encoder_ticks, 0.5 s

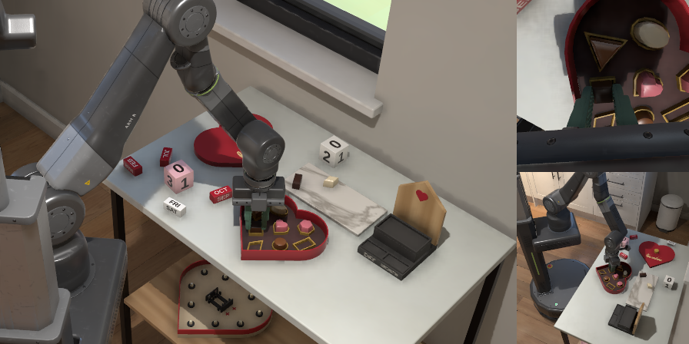R joints 51 49 97 0 33 -56, 291 -394 28, 0 0 -100, 8 -100 0, 23. Torso joints 463. Base. Camera -1076 -381 1360, 76 -1 -65, 4 -100 6
2632,2611,3154,2044,2427,1413,23,463,0,0,2048

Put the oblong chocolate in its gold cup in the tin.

2633,2595,3154,2044,2443,1413,38,463,0,0,2048
